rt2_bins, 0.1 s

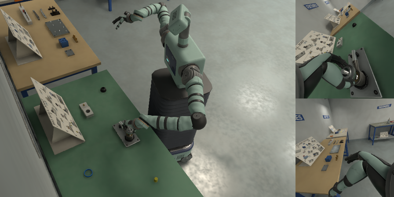R 358 -459 1148, 78 9 -62, 1 -99 -13, 81, tips 13 -10 103, 18 89 104, 3 90 105. L 447 318 916, -1 0 -100, -67 74 0, 40, tips 13 -13 104, 20 -65 105, 6 -66 105. Base. Camera 717 1206 2235, -25 -62 -74, -95 30 8

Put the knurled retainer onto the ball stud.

0 128 128 128 128 128 128 0 128 128 128 128 128 128 128 128 128 128 128 124 128 128 128 175 128 128 128 128 128 128 128 128 128 128 128 128
